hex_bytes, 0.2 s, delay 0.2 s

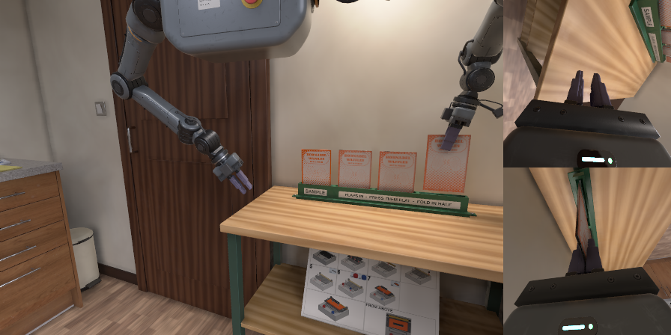R 622 141 904, -25 96 12, -43 0 -90, 7. L -29 274 959, 61 80 -2, 79 -60 -10, 18. Base. Camera 1164, -1 21 98, 100 3 0

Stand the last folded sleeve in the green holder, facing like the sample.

800800800800800800FFB8017EB80280E8037D1CFE800800800
